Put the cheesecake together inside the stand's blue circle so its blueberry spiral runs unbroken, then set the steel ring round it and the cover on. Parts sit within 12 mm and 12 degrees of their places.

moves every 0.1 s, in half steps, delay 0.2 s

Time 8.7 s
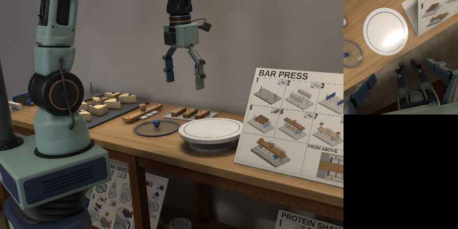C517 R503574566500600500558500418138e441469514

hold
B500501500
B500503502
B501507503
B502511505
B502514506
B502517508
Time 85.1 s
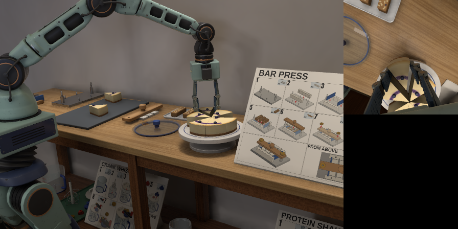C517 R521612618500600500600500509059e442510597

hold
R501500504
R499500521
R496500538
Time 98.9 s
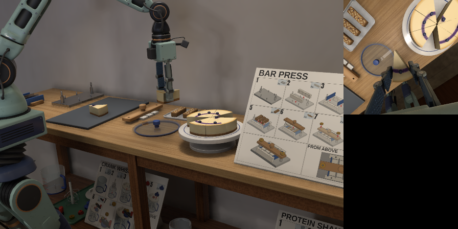C517 R488592613500600501542501409048e407485607

R543522417500538498500
R527526447500524498500
R513524475500512498500
R503514493
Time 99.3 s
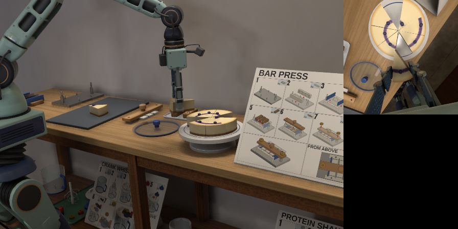C517 R498597592499600500511501401049e418493601

R500504498
hold
hold
R502510500
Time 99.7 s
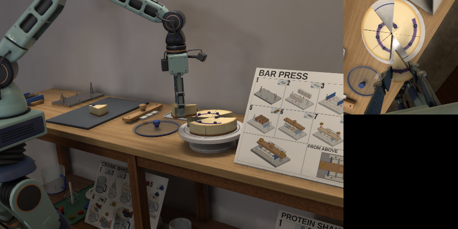C517 R499599591500600500509500400048e418494601

R504524499
R504538499
R504544499
R504542499
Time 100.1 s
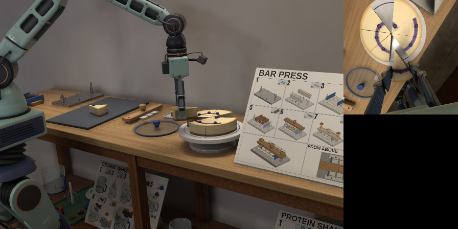C517 R499604591500600500509500400048e420496601

R504536499
R502524502
R502516502500500500524
hold
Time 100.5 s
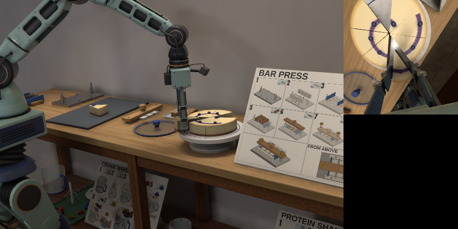C517 R500611591500600500509500400049e423499601

hold
hold
R496500499
R479500499
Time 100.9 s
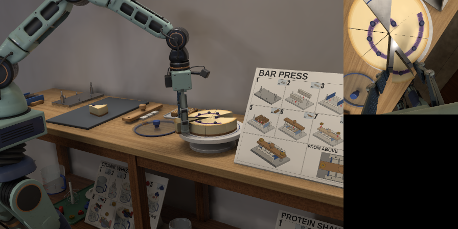C517 R500612591500600500509500400073e424500601

R462500496
R454498496
R454500496500500500475
R473500498
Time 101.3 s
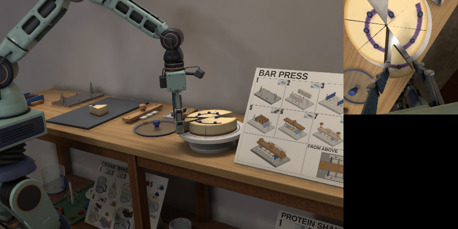C517 R495612591500600500509500400073e421497601

R492500500
hold
hold
hold
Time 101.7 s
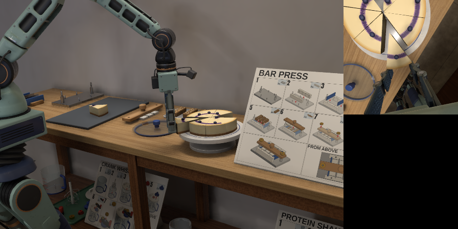C517 R490612591501600500509500400048e418493601

R502500500
R515500501
R529500502
R542500503
R542500505
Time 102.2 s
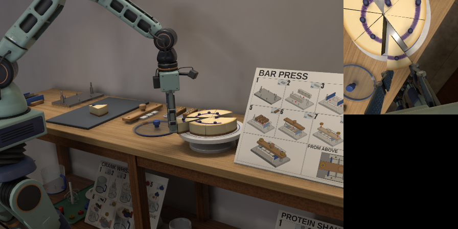C517 R493612591500600500509500400048e420495601

R533500503
R521500501
R511500502
hold
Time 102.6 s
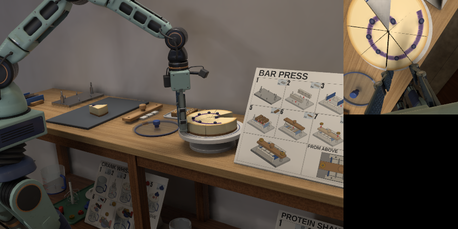C517 R500612591500600500509500400048e424500601

hold
R500502500
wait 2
R496488499
R492474500
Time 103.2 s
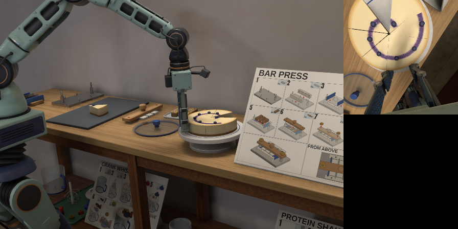C517 R501612591500600500509500400048e424500601

R494452499
R495436503500500500503
R484430518500502500500
R468434538500506502505
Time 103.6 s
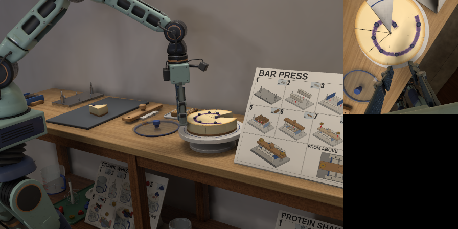C517 R499605591500600500509500400048e421497601

R447454563500510502500
R432476581498512500504
R424490591498514500500
R421496594500516502504
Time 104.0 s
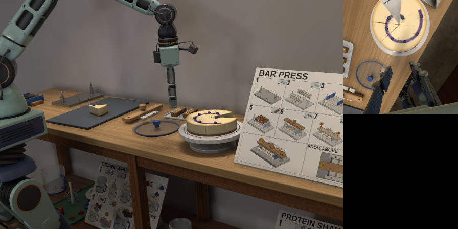C517 R491593602500600500504500400057e412488604

R419500594500516502500
R419500594500514502504
R421500596500514502500
R419500596500516502500
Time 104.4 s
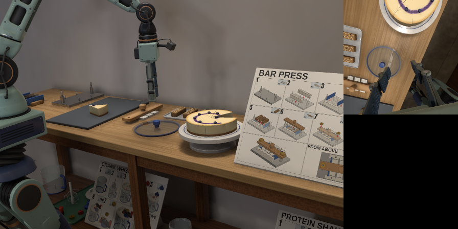C517 R473592622501600500492500400065e398480611

R419500596500516500500
R419500596500514500504
R421500596500514502500
R419500596502516502500
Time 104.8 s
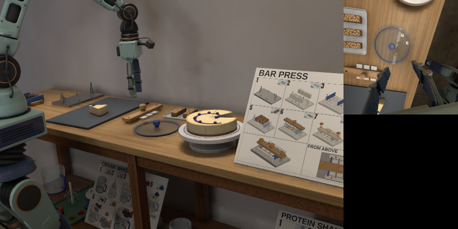C517 R453592645501600499480500402072e384475616

R419500596502516502500
R419500594500514502500
R423500593500514500500
R423502593500514500500
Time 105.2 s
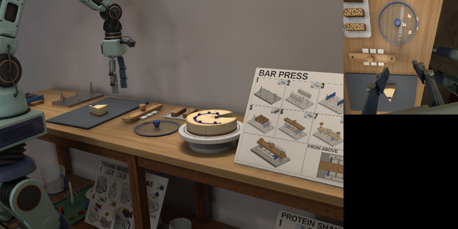C517 R435592666500600500469500405072e377475621

R421506594502514502500
R422514591502514502500
R429530584500514500500
R439550573500512500500
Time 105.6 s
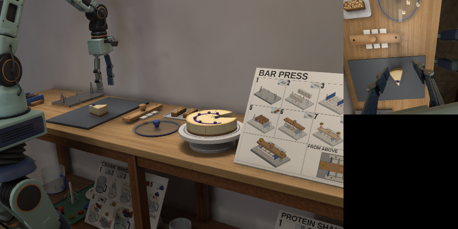C517 R420593684500600500460500408072e373476626

R460572550502508502500
R481582525
R494568508
R498544500502500500500
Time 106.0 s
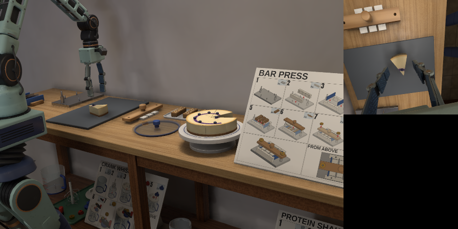C517 R409608697500600499453499412072e372483640

R500520498
hold
hold
hold
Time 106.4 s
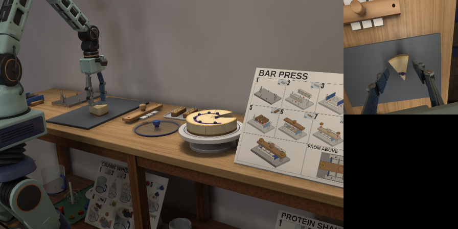C517 R408614697500600500453500412072e373485643

R502510500
R504522499
R504538499
R502544500
R500538500
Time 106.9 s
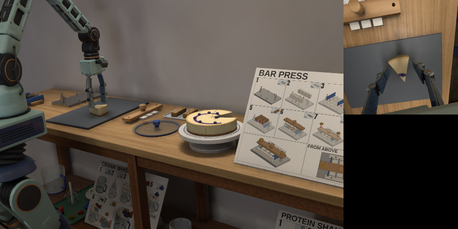C517 R409616697500600500453500412072e374486644

R500524500500500500483
R500512500
hold
hold
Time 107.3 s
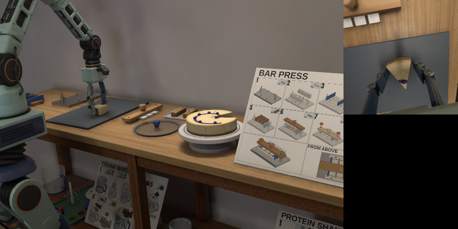C517 R409624697500600500453500412070e376490648

hold
hold
R500500500500500500496
hold
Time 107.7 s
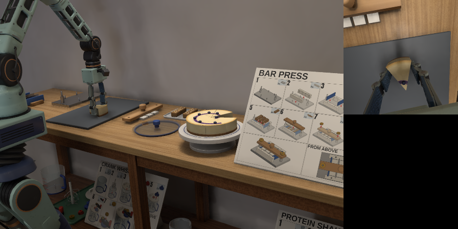C517 R409624697500600500453500412055e376490648

hold
hold
hold
hold
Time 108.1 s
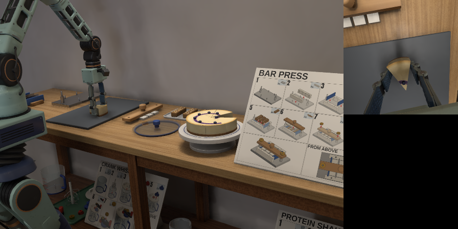C517 R409624697500600500453500412052e376490648

R500500500500500500496
hold
hold
hold
hold
